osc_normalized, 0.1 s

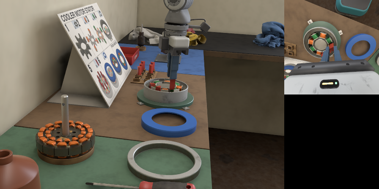R 500 -218 99, 0 0 -100, -27 96 0, 14. Camera 581 747 382, 1 -94 -34, -100 -2 5

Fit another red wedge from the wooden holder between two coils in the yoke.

[0.002, -0.005, -0.044, 0.000, 0.000, 0.000, 0.86]
